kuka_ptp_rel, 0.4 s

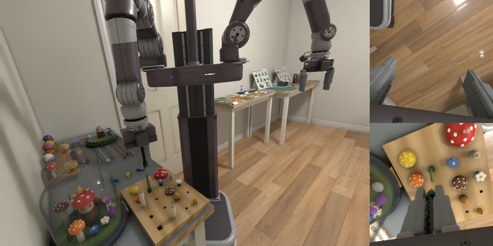R joints -4 56 19 96 2 9 -32, 433 -164 917, 0 0 -100, -56 83 0, 13. L joints 89 23 33 100 0 25 -89, 68 547 1057, 0 0 -100, 0 100 0, 94. Torso joints 881. Base. Camera 879 25 1199, -94 -10 -32, -8 99 -8

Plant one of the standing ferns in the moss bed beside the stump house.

R: PTP_REL {A1 12.65, A2 -4.13, A3 3.74, A4 12.69, A5 -1.96, A6 -12.29, A7 -10.70}
R: GRIP(9.9)
L: PTP_REL {A1 0.03, A2 -0.77, A3 2.54, A4 -1.92, A5 0.02, A6 0.17, A7 -0.05}
SET_torso({t1 3.3})
